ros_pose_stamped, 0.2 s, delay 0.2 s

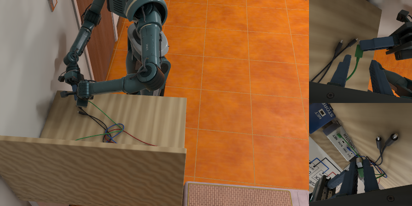R 422 207 898, 14 91 -40, -42 -31 -85, 12. L 406 253 942, 8 -57 -81, -44 -75 49, 36. Base. Camera 459 1365 2162, -22 -60 -77, -93 38 -2
right_pose: {position: {x: 0.4224, y: 0.2069, z: 0.8982}, orientation: {x: -0.807, y: 0.220, z: 0.060, w: 0.545}}
right_gripper: {position: 0.0118}
left_pose: {position: {x: 0.4061, y: 0.2533, z: 0.9425}, orientation: {x: 0.930, y: -0.205, z: 0.108, w: 0.285}}
left_gripper: {position: 0.0357}
base: {forward: 0.0000, left: 0.0000, turn_left: 0.000}

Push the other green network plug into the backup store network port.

right_pose: {position: {x: 0.4222, y: 0.2067, z: 0.8981}, orientation: {x: -0.808, y: 0.220, z: 0.060, w: 0.544}}
right_gripper: {position: 0.0000}
left_pose: {position: {x: 0.4059, y: 0.2484, z: 0.9361}, orientation: {x: 0.931, y: -0.205, z: 0.106, w: 0.284}}
base: {forward: 0.0000, left: 0.0001, turn_left: 0.000}
